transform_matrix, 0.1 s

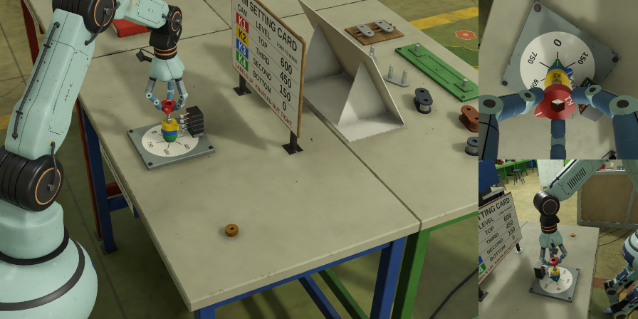R 488 200 138, -1 0 -100, 96 -28 -1, 36, tips 0 -27 146, 22 13 145, -22 12 145. Base. Camera -449 -1136 1194, 53 59 -61, 75 -67 0
matrix: 0.284 0.959 -0.009 0.488 0.959 -0.284 -0.002 0.200 -0.004 -0.008 -1.000 0.138; gripper: 0.036; thumb: 0.000 -0.027 0.146; index: 0.022 0.013 0.145; middle: -0.022 0.012 0.145
base: 0.000 0.000 0.000

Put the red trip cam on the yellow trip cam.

matrix: 0.292 0.956 -0.004 0.486 0.956 -0.292 0.005 0.199 0.003 -0.005 -1.000 0.129; gripper: 0.021; thumb: 0.000 -0.008 0.138; index: 0.000 -0.002 0.133; middle: 0.001 -0.001 0.133
